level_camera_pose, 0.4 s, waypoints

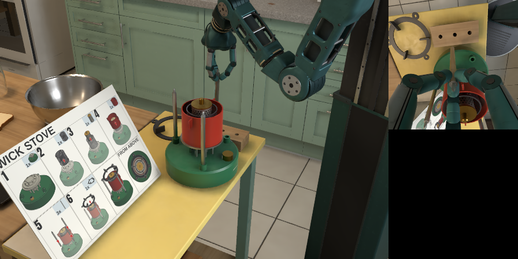R 67 564 1204, -1 100 1, 42 1 -91, 5, tips 0 -11 152, 9 5 152, -9 5 152. Base. Camera 817, 0 53 85, 100 1 0
R517641551499600501542501409005t500500500i500500500m500500500 B500500500

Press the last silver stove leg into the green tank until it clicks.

R524638534500600500549500413013t500519488i475485481m526485480
